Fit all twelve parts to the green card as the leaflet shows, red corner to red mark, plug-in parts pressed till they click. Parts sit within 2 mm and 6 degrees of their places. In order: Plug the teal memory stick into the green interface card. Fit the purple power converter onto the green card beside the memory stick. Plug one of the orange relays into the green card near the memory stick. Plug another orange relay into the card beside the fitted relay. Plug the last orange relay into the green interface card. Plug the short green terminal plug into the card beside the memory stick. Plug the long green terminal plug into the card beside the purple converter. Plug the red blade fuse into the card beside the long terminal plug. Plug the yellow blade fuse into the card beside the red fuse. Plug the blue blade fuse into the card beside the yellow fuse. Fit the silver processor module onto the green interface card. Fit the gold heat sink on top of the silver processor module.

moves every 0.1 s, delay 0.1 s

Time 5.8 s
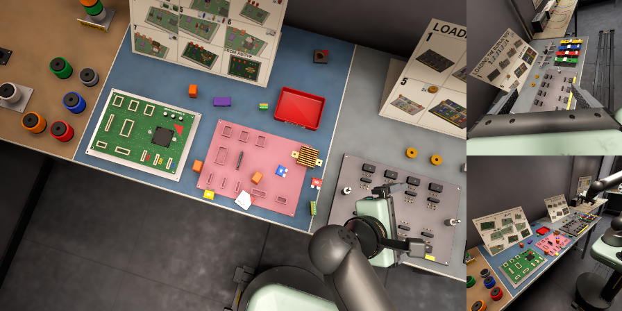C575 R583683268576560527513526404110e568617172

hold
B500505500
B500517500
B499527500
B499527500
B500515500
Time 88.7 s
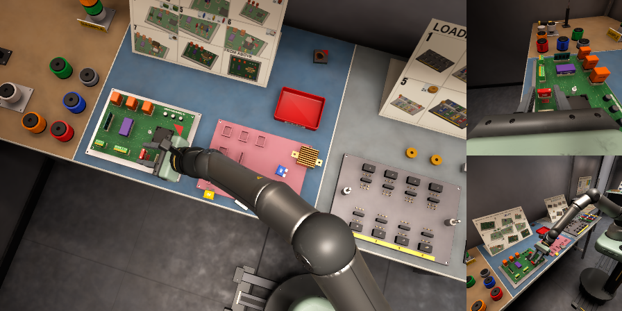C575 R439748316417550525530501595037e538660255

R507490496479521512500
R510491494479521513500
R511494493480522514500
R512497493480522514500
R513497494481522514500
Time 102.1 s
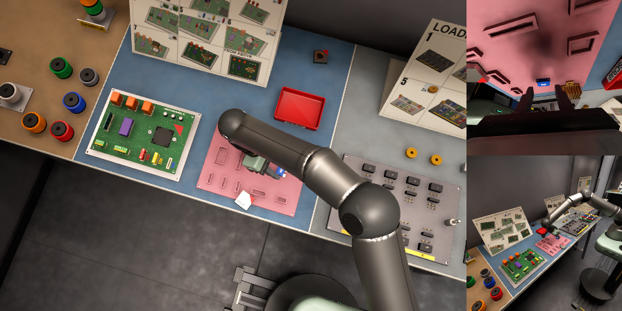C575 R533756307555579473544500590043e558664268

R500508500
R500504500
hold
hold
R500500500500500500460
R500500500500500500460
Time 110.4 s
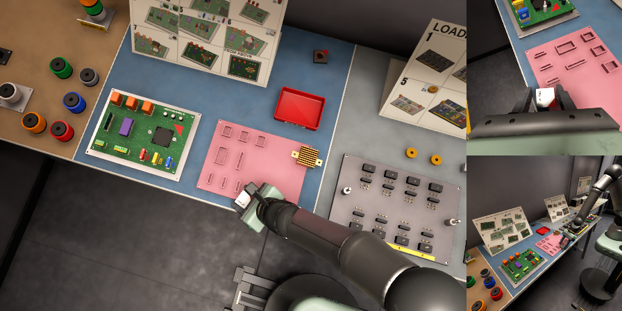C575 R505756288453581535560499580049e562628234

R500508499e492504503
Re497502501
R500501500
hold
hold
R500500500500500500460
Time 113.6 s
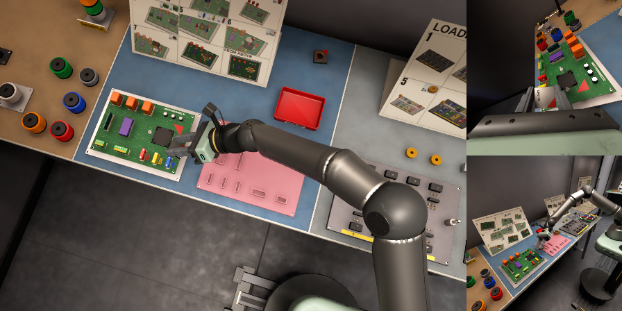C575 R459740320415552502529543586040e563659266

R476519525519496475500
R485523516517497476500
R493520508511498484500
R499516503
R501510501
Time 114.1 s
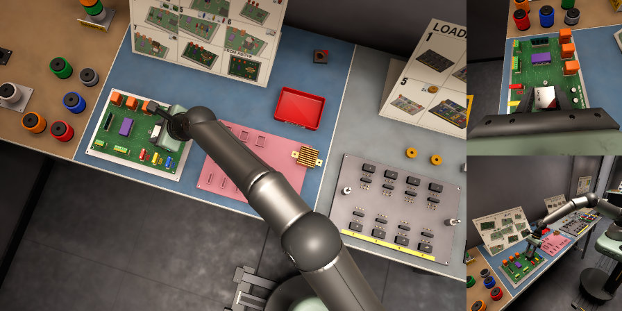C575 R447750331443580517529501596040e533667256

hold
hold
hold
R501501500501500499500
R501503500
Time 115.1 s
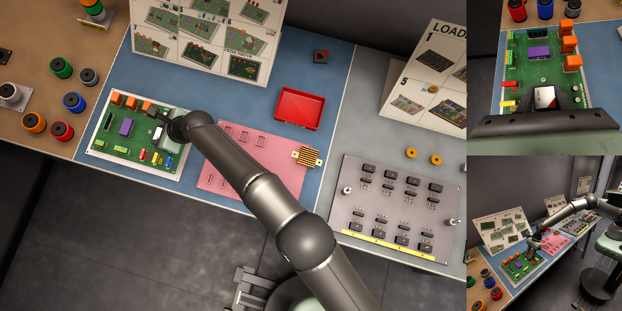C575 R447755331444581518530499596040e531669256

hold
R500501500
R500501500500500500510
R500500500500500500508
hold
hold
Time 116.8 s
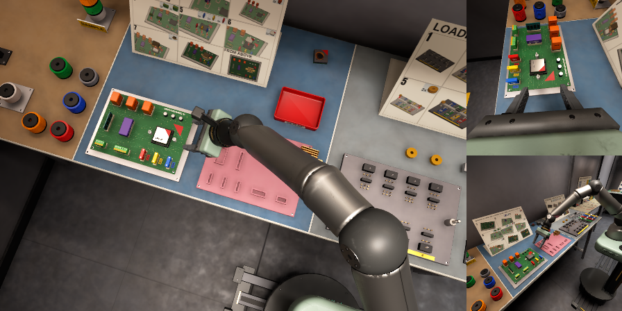C575 R475744327438576521531499595064e556648256

R550500492500500503500
R550499493501500503500
R551499493501500503500
R551500493500500503500
R550500492500500503500
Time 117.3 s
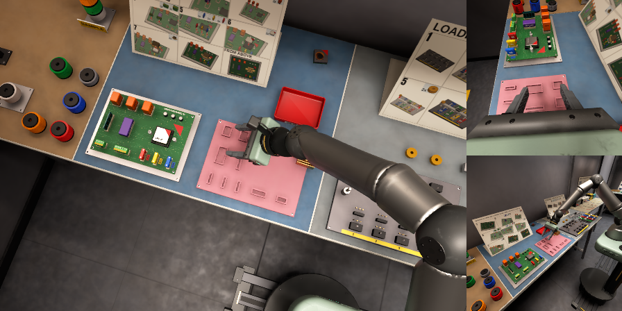C575 R503744323434572523532499595064e583642256

R550499492501500503500
R550499493501500503500
R551501493500500504500
R551502492500500504500
R548504493501500503500
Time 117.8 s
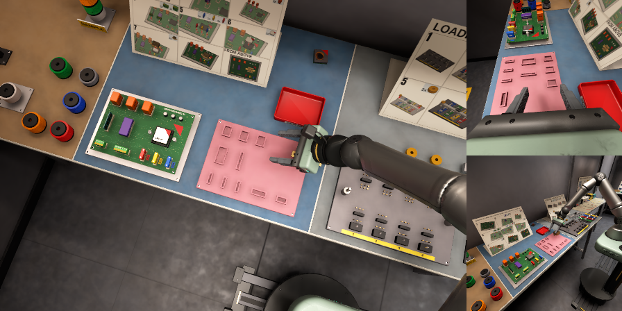C575 R532743319430567524532499595064e606639250

R537510495501500503500
R525514496500500503500
R512510498
R503503499
hold
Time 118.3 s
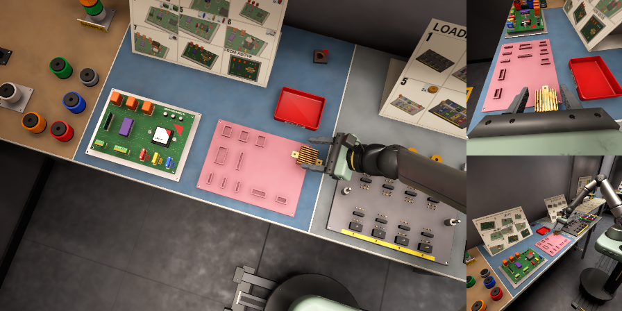C575 R549748316427563525532500595064e618642248

hold
R500509501
R501518502
R501520502
R500517500
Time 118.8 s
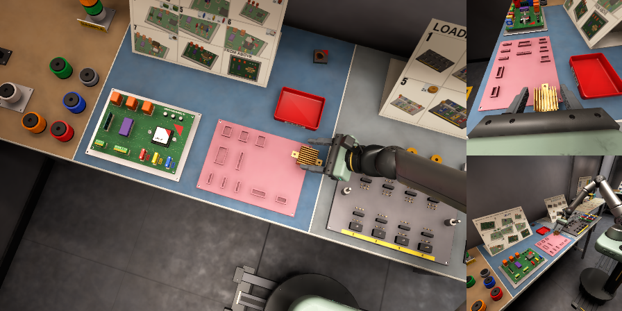C575 R550752316427563525532500595064e620645250

R500513499
R500509500
R500504500
hold
hold
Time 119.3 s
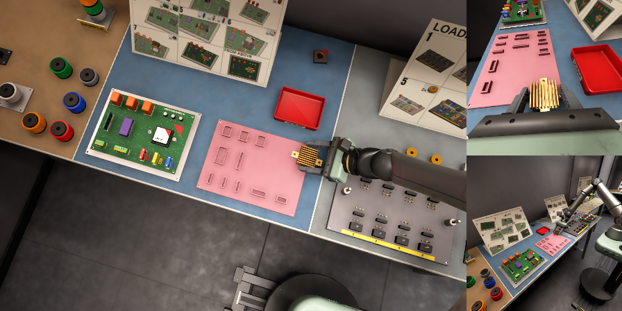C575 R550758317427563525532500595064e622650254

R500500500500500500460
R500500500500500500460
R500500500500500501460
R500500500500500501490
R500496500500500500490
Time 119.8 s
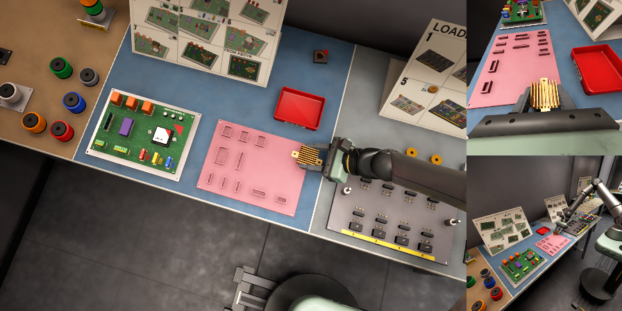C575 R550758317426563525533500595050e623651254

R500490500500500499490
R500482499
R500475500
R500478500
hold
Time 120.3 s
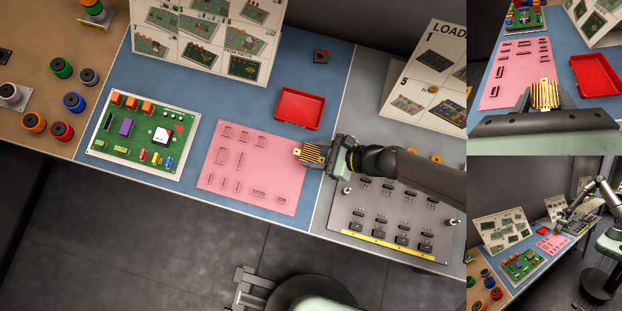C575 R550749316427563525533500595050e619644250

R500498500
hold
hold
R490487502
R478475504
R464477505500499500500
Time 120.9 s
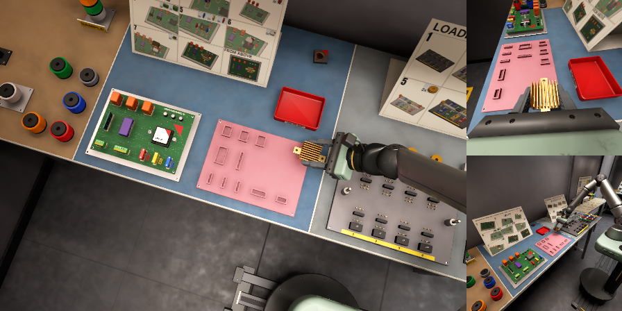C575 R548746317427563525533500595050e617641247

R455486507
R450494507
R449497507
R449499508
R449500507500499500500
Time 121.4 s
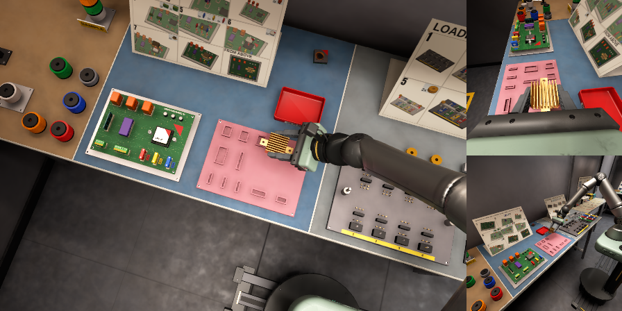C575 R523739320426563524532500595050e603640251

R450499507
R450499507
R450500507
R450500507
R450500508
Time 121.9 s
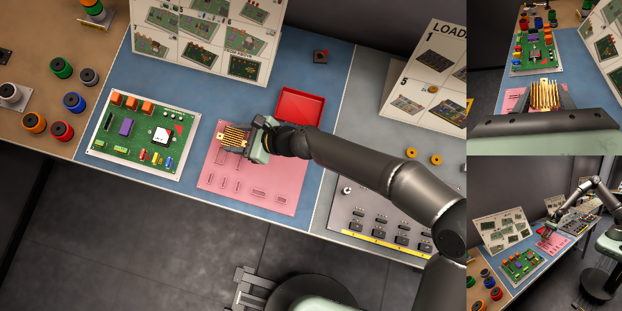C575 R495739324426563523531500595050e586645259

R449499508501500500500
R449499507501499500500
R450500507
R450502508
R452504508
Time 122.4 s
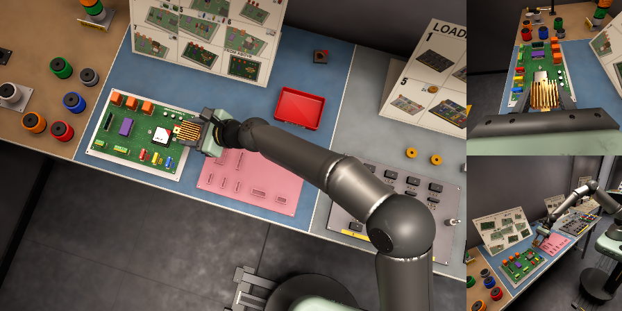C575 R466739328426563523529500596050e563652261

R462509506500500500500
R475515504
R489516503
R498513501
R501507500
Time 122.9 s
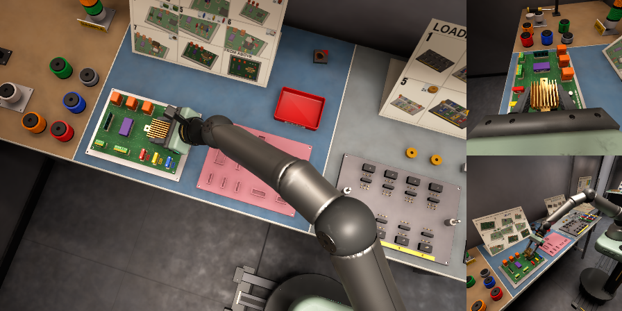C575 R448745331426563523529500596050e547662262

hold
hold
hold
R500501500
R500503500
R500505500501500500500
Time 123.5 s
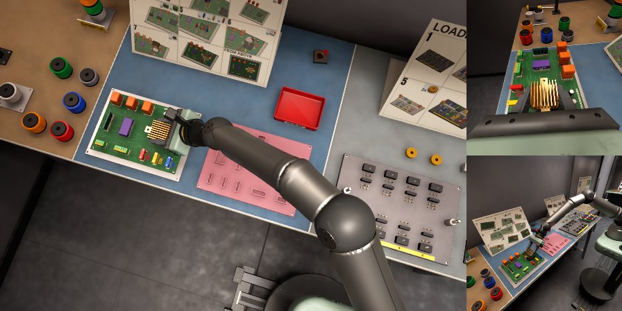C575 R448747331426563523529500596050e547664263

R501506500
R501508500
R500511500
R500513500
R500515500
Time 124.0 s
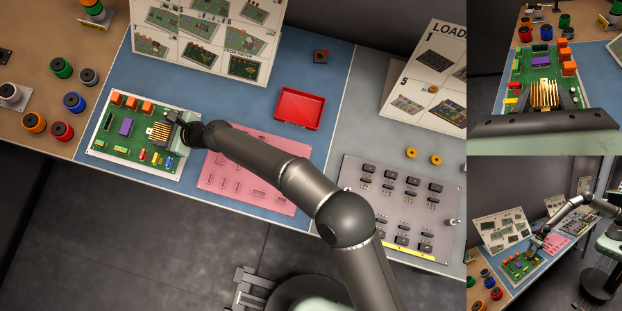C575 R448750331426563523529499596050e548666265

R500515500
R501515500
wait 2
R500505500
R500497500
R501495500
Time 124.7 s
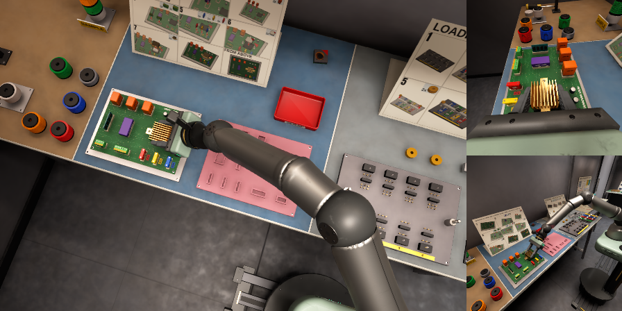C575 R448751331425562523529500596050e549667265

R501494500
hold
hold
R501494500500500499510
R501494500500500499509
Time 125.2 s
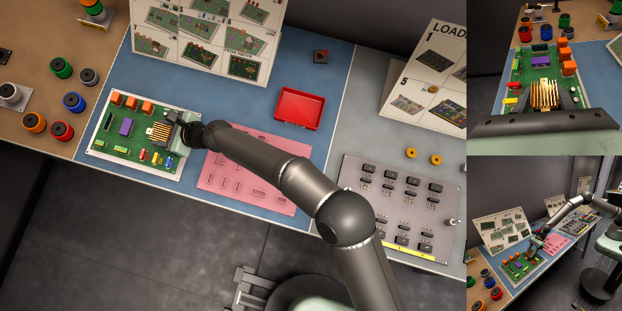C575 R448751331426563523529500596050e549666265

R501496499
hold
R500497500
R500486500
R500474499
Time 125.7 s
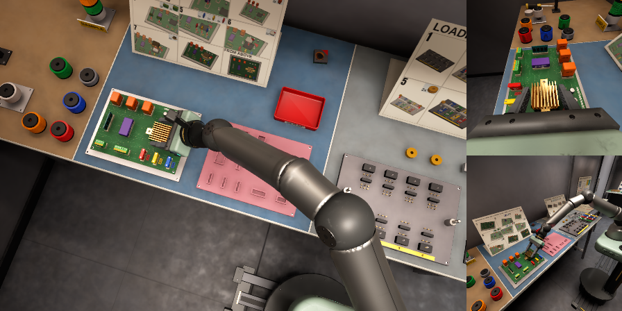C575 R448748331426563523529499596059e548664264

R502465499
R505456497500499500531
R509452495
R518457490
R531471483
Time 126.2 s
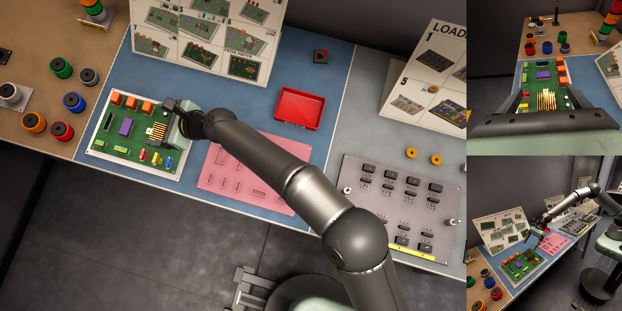C575 R451727330426563523529499596090e549652255

R536487482
R530502484
R519509489
R508506496
hold
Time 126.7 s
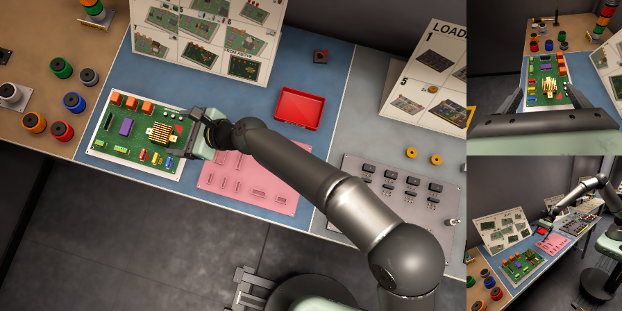C575 R466721322426563523529499596090e562640249

hold
hold
hold
hold
hold
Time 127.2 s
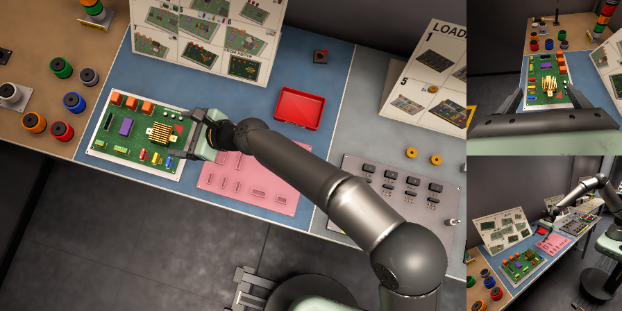C575 R466722322426563523529499596090e562640250

hold
hold
hold
hold
hold
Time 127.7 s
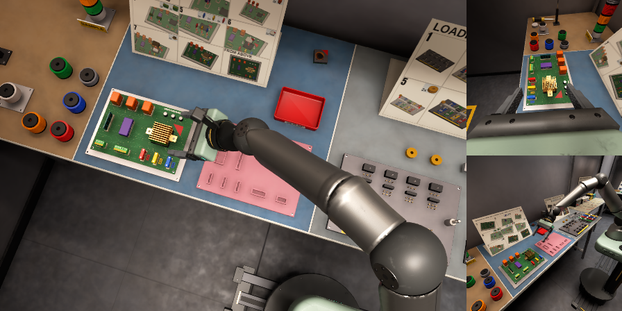C575 R466722322426563523529499596090e562640250

done
